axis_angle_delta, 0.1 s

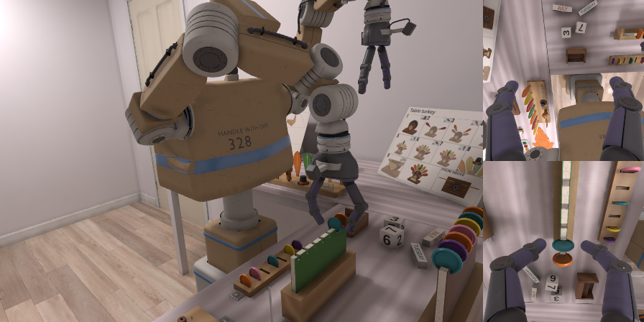R 420 -120 136, 0 0 -100, -100 0 0, 49, tips 0 -33 146, 0 33 147. L 371 173 384, 0 0 -100, 0 -100 0, 126, tips 0 75 146, 0 -74 147. Base. Camera 718 -642 424, -71 66 -25, 70 71 -8

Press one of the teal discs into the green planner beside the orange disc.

right position: -0.1 0.0 -0.1; gripper: 4.9; thumb: 0.0 -0.1 0.0; index: 0.0 0.0 0.0
left position: 0.0 0.0 0.0
base: 0.0 0.0 0.0
